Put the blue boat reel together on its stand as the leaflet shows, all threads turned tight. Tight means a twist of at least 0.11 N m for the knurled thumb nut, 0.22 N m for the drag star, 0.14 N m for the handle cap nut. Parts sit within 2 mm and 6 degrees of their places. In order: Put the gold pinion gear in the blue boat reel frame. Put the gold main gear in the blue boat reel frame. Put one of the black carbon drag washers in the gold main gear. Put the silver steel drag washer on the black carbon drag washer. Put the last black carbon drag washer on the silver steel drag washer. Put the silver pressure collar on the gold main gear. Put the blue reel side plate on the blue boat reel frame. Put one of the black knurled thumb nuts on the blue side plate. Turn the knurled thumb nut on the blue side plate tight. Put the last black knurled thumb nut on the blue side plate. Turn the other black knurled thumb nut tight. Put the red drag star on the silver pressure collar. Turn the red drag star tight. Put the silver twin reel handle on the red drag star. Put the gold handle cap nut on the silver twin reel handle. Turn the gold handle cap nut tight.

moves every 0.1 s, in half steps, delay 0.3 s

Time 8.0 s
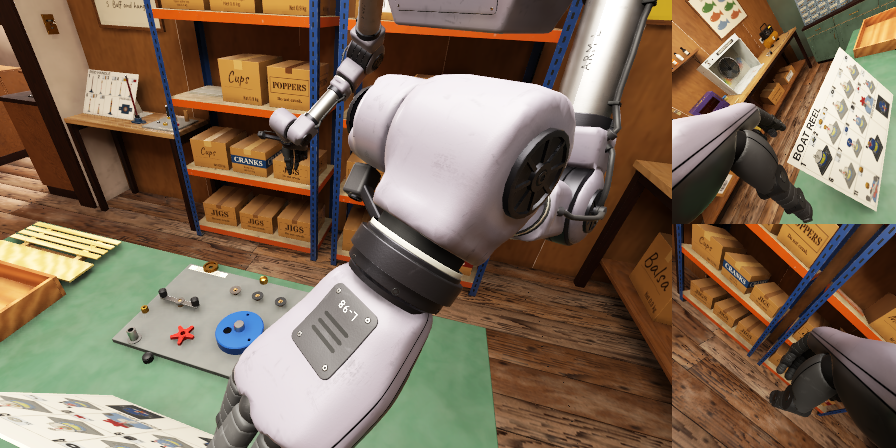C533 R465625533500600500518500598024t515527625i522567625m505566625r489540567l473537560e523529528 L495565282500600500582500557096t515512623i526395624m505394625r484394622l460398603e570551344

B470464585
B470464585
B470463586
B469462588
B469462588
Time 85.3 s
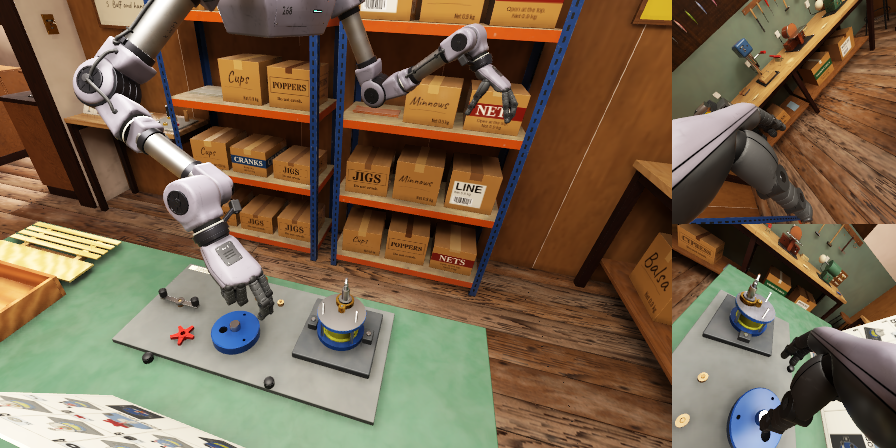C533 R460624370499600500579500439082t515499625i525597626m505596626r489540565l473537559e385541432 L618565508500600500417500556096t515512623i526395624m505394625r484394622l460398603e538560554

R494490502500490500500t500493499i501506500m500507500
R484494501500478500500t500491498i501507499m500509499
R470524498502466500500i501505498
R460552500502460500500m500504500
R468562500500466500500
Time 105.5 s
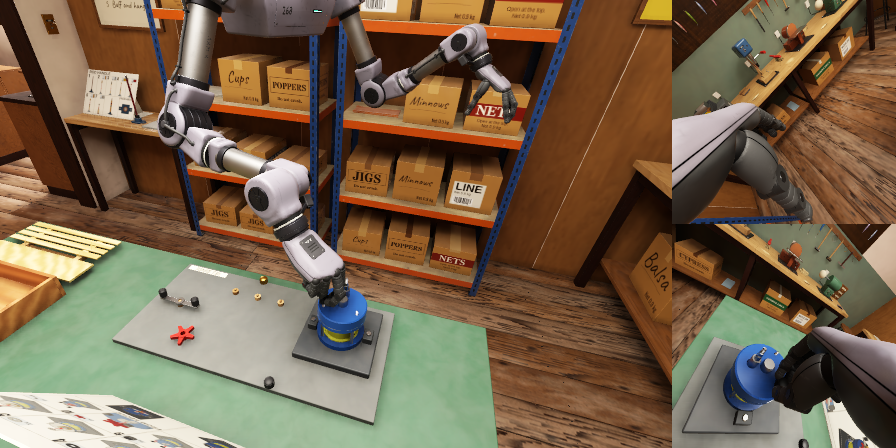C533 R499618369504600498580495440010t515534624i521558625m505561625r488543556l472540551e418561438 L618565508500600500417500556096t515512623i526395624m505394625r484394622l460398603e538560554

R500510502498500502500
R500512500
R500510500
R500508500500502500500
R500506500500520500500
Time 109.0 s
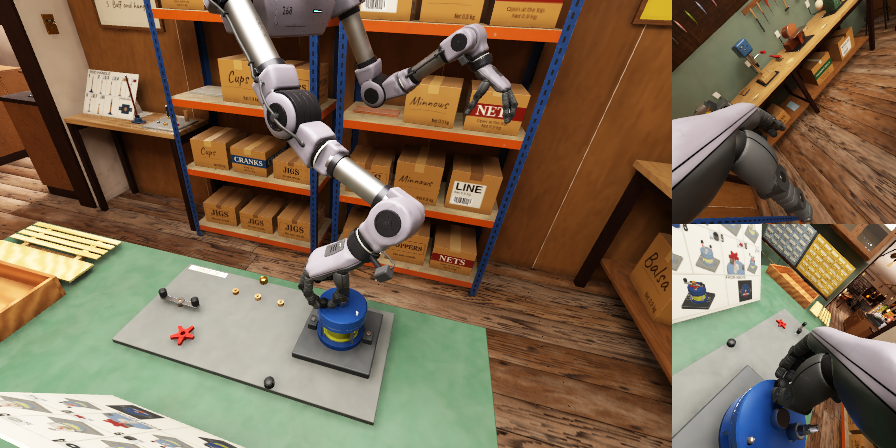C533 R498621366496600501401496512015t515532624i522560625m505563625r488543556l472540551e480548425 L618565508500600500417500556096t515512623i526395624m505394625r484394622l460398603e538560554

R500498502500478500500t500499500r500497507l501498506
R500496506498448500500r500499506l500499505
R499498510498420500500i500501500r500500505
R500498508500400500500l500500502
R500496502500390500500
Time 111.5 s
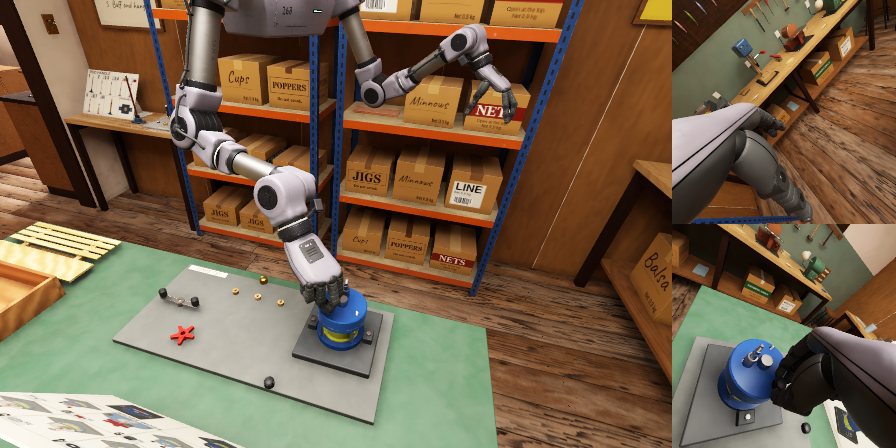C533 R498621368502600497561496421014t515531624i522560625m505560625r489540566l473538559e422563443 L618565508500600500417500556096t515512623i526395624m505394625r484394622l460398603e538560554

R502500498498614500500r500500497l500500498
R502500498500616502500l500500498
R502500498500614502500r500500497l500500498
R502500498500614502500
R500500498500610502500r500501497l500501498
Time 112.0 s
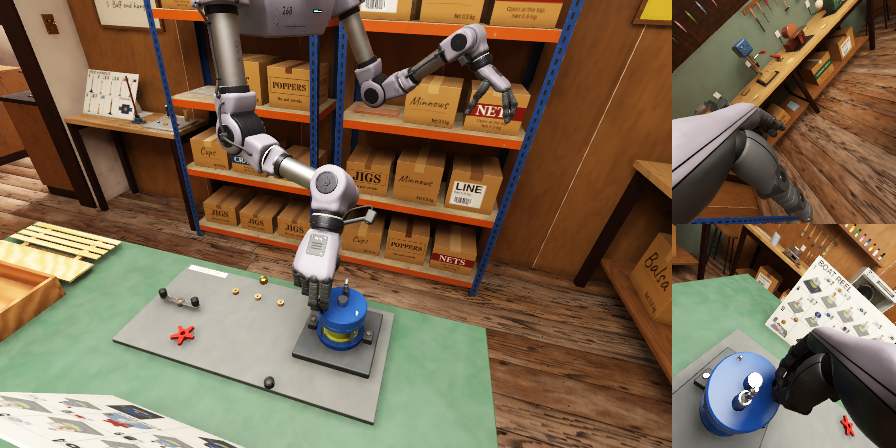C533 R498621368500600496475496403011t515533624i522559624m505558625r489540561l473538556e445567450 L618565508500600500417500556096t515512623i526395624m505394625r484394622l460398603e538560554

R500498498502614502500t502513496i500495498m500494497
R500498500502598502500t501505499i500498500m500497499r500501500l500500499
R500498500502576502500t500499500i500500501m500501500r500499502l500499501
R500498500502526500500i500501500
R500496500502470500500t500499500r500499501
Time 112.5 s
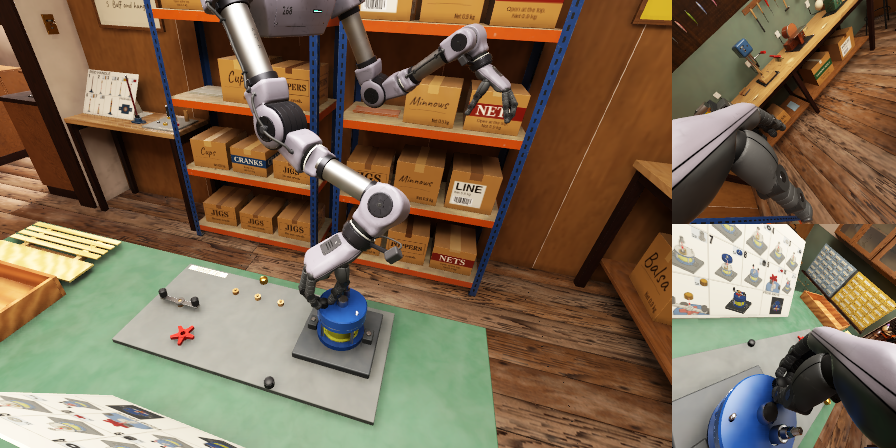C533 R498621367496600499402496483011t515533624i522560624m505558625r488541557l473539553e472557434 L618565508500600500417500556096t515512623i526395624m505394625r484394622l460398603e538560554

R500496502500430500500t500499500i500501499m500500499
R500496500500406500500t500498500i500502500m500502500
R500496500500396500500i500502500
R500498502500396500500i500501500m500502500
R500500502498396500500i500501500m500504500r500500503l500500503
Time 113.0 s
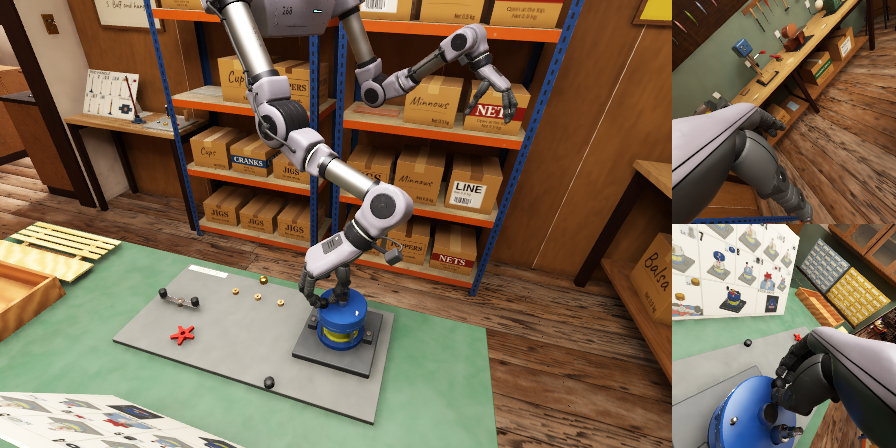C533 R498620367496600499402496479015t515531624i522562625m505560625r489540559l473538554e473556433 L618565508500600500417500556096t515512623i526395624m505394625r484394622l460398603e538560554

R498500500498396500500i500501500r500500505l500500504
R498500500500394498500t500499500r500500505l500500504
R498500500500394498500i500502501r500500504l500500503
R498502500500394498500
R500504500500398498500m500499500r500500502
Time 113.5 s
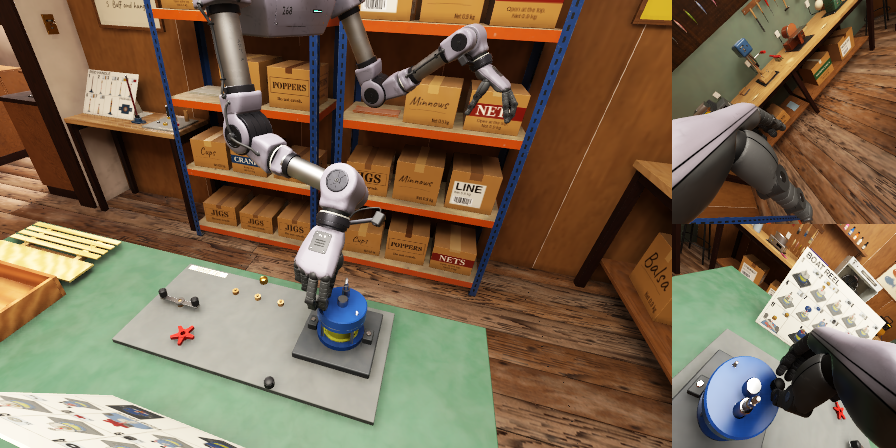C533 R498620368498600496472496404020t515529624i522564625m505565625r489540563l473538557e450566449 L618565508500600500417500556096t515512623i526395624m505394625r484394622l460398603e538560554

R500504498500410496500t500504501i500497500m500496500l500500501
R498504498500428496500i499494500m500495500
R500504500500458498500m500495500
R500502500502484498500t500501500i500499500m500499500
Rt501506498i500498499m500499499r500500499l500500499
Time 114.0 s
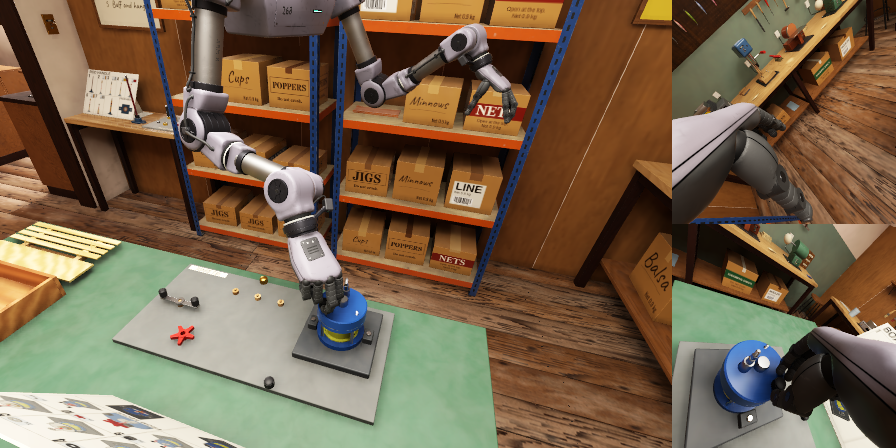C533 R498621368502600496559496419019t515530624i522564626m505563625r489540566l473538559e425565446 L618565508500600500417500556096t515512623i526395624m505394625r484394622l460398603e538560554

Rt502513496i500495498m500496498r500500497l500500497
Rt502518494i499492497m500493497
R502500498500520500500r500500497
R502500498500546500500i499492497m500493497r500500497l500500498
R504500498500572500500r500500497l500500498
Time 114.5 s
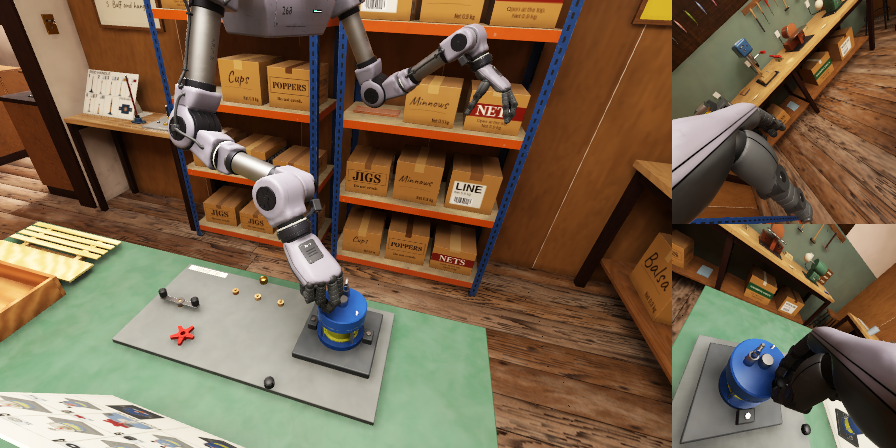C533 R498621368503600497569496428012t515533624i522561625m505560625r489540564l473538558e421563442 L618565508500600500417500556096t515512623i526395624m505394625r484394622l460398603e538560554

R502500498500592500500r500500497l500500498
R502500498498604500500r500500497l500500498
R502500498498606502500
R502500498498606502500r500501498l500501498
R502500498500606502500
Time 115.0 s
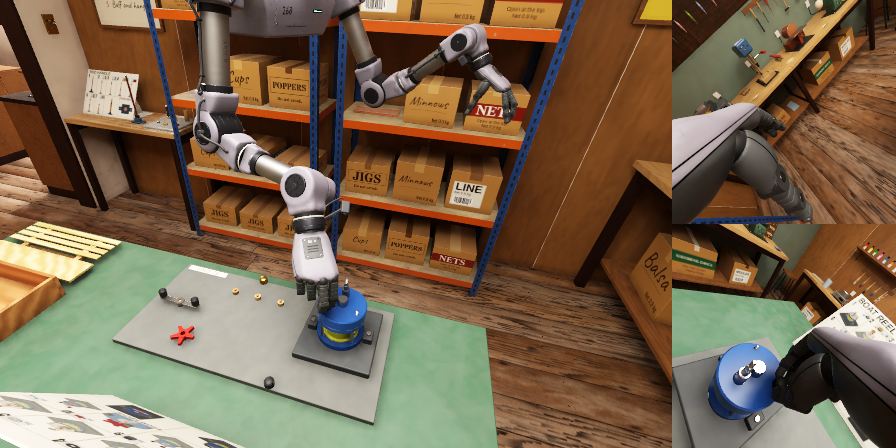C533 R498621368501600497516497401011t514533624i522560625m505559624r489540560l473538555e432566449 L618565508500600500417500556096t515512623i526395624m505394625r484394622l460398603e538560554

R500500498500606502500
R500500498500606502500r500501499l500501498
R500500498500606502500
R500500498502606502500t503514496i500494498m500495498r500501499
R498498498502594502500t501506498i500497499m500498499l500500501
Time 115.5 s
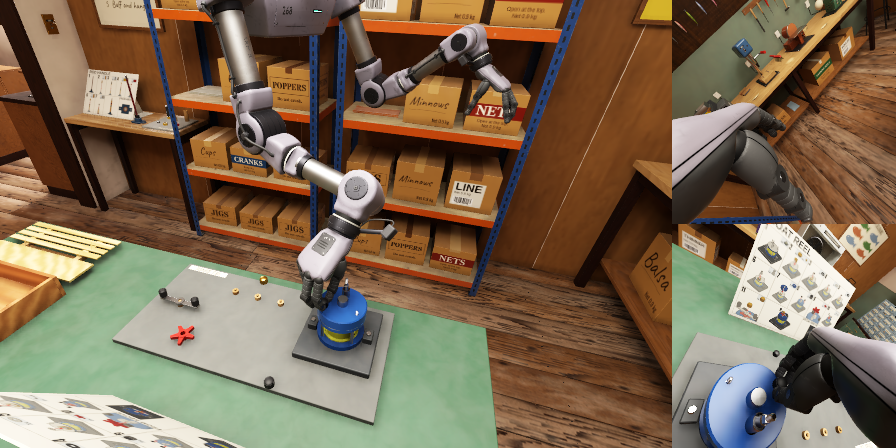C533 R498621367498600497426496433011t514533624i522560625m505559624r488541558l473539553e459564445 L618565508500600500417500556096t515512623i526395624m505394625r484394622l460398603e538560554

R498498500502572502500t500499500i500501500m500499500r500499501
R498498500500524500500m500500499l500499501
R500496500500470500500t501499500i500501500m500501500
R500496504502428500500i500501500
R500496502500408500500t500498500i500502500m500502500
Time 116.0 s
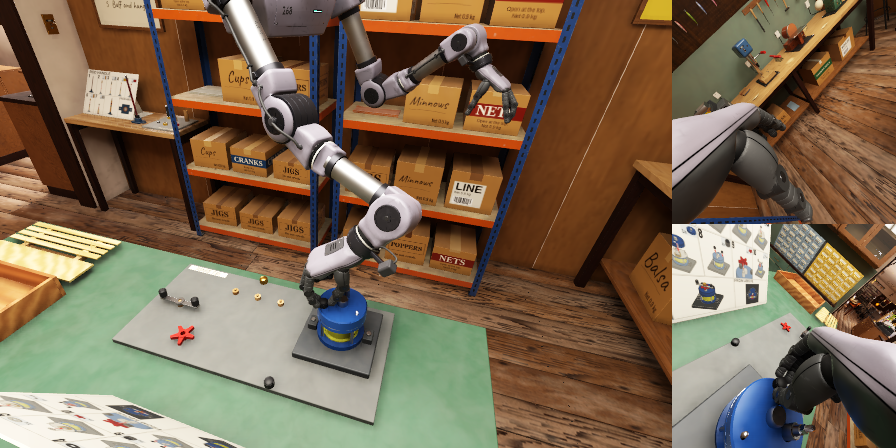C533 R498621367496600500400496506013t513532624i522561625m505560625r488541557l472539552e478551427 L618565508500600500417500556096t515512623i526395624m505394625r484394622l460398603e538560554

R500496500500398500500i500503500m500503500
R500498502500394502500i500501500m500502500
R500500502498396500500t501498500i500501500m500502500r500500504l500499503
R498502502498396498500i500501500m500502500r500499505l500499505
R498500500498394498500r500499506
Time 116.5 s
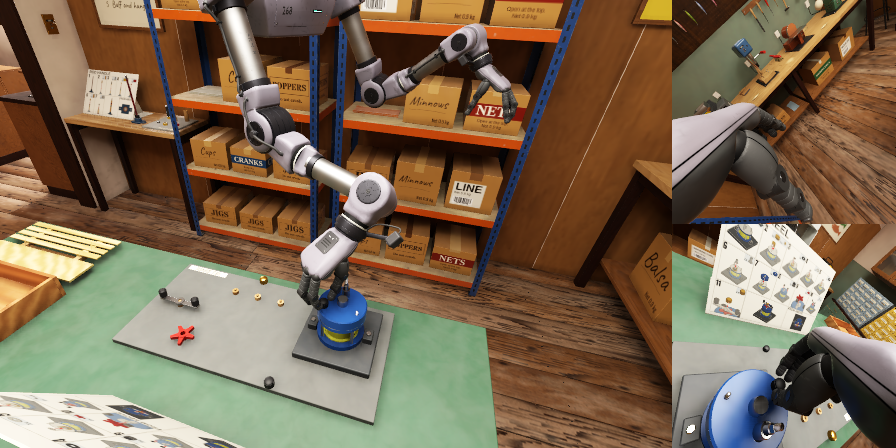C533 R498620367497600498424496435019t514530624i522564625m505563625r488541558l473538552e464561441 L618565508500600500417500556096t515512623i526395624m505394625r484394622l460398603e538560554

R498500500500394498500r500500505l500500504
R498502500500396498500l500500503
R500504500500396498500t500501500
R500504500500410498500t500504500i500497500m500497500
R500504498500430498500t500505500m500496500
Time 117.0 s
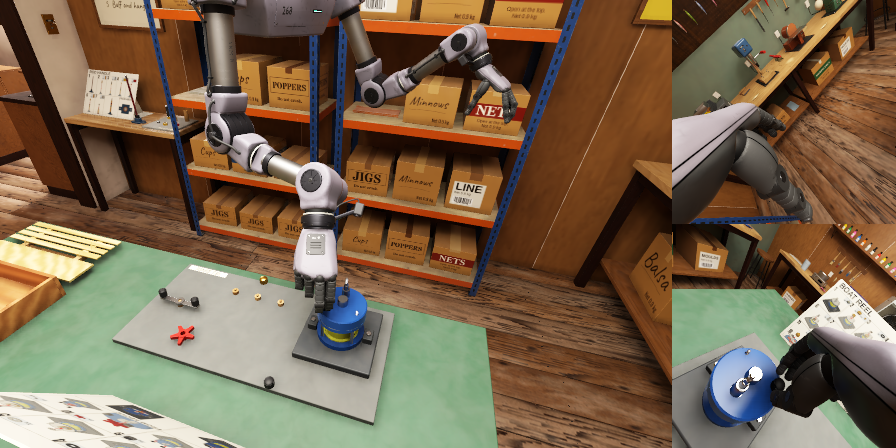C533 R498620368499600496513496401022t515528624i522565625m505565625r489540565l473537558e438567450 L618565508500600500417500556096t515512623i526395624m505394625r484394622l460398603e538560554

R500504500500460496500
R500502500502484496500t500499500i500497501m500496501
Ri500497501m500496501
Ri500496500
R500500500500502500500t501507499i500499499m500499499
